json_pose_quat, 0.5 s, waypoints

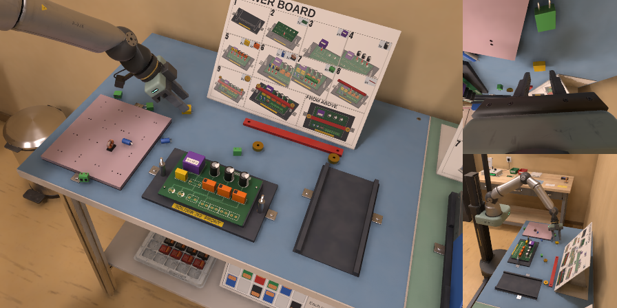R 702 -214 23, 29 -53 -79, 88 48 0, 39. Base. Camera -4 -616 760, 61 22 -76, 40 -91 6
{"arm": {"position": [0.702, -0.214, 0.023], "rotation": [0.276, 0.481, 0.816, -0.165], "gripper": 0.039}, "base": [0.000, 0.000, 0.000]}

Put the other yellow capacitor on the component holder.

{"arm": {"position": [0.702, -0.215, 0.006]}}
